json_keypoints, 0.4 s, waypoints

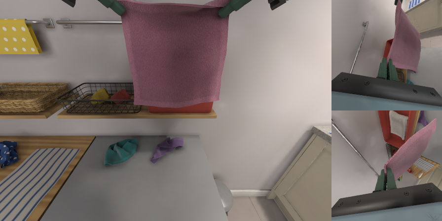R 517 -131 666, 60 61 -52, -64 -2 -77, 4. L 513 109 670, 61 -62 -50, -64 -1 -76, 3. Base. Head 0 30. Camera 148 4 612, 86 0 -50, 0 -100 0
{"right": {"points": [444.8, -204.3, 728.6, 524.8, -131.0, 675.9, 509.1, -131.6, 657.1]}, "left": {"points": [439.9, 183.2, 730.9, 505.1, 109.2, 661.6, 520.2, 109.4, 679.4]}, "base": [0.0, 0.0, 0.000], "head": [0.000, 0.525]}

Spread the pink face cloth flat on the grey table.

{"right": {"points": [442.8, -208.2, 728.7, 522.3, -134.8, 675.5, 507.6, -135.3, 657.9]}, "left": {"points": [438.0, 179.4, 732.1, 502.9, 105.6, 662.1, 518.7, 105.8, 680.9]}, "base": [-19.9, -44.5, 0.000], "head": [0.000, 0.526]}
